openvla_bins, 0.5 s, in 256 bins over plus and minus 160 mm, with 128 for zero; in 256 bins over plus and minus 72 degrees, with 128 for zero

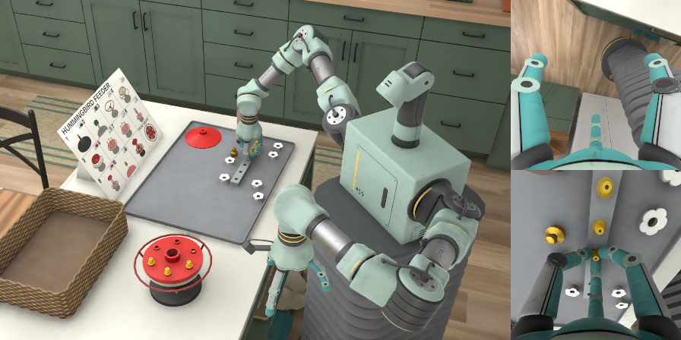R -23 -54 2179, -1 78 63, 73 43 -53, 8, tips 0 -13 147, 11 6 147, -9 5 147. L 74 254 1341, -1 78 63, -47 -56 69, 142, tips 0 82 147, 71 -41 147, -71 -41 147. Base. Camera 1362, 1 -78 -63

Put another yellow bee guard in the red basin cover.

128 120 109 128 128 128 0 128 129 127 128 128 127 129 128 127 128 128 128 128 128 128 255 128 128 128 128 128 128 128 128 128 128 128 128
